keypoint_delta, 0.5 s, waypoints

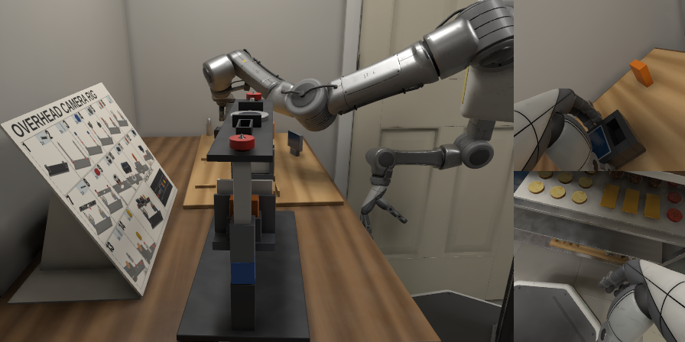R 426 621 1201, 52 78 -35, -81 58 9, 104, tips 9 -10 133, 25 112 135, 7 113 135, -11 113 131. L -88 321 1326, 0 100 0, -9 0 -100, 52, tips 13 -15 134, 26 -84 136, 7 -84 135, -11 -47 60. Base. Camera 1177, 0 33 94, 100 0 0

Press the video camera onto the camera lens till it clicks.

R500500500t500500500i500500500r500500500 L507429439509501517490499487t501473495i499513498m499514497r500500500 B500500500
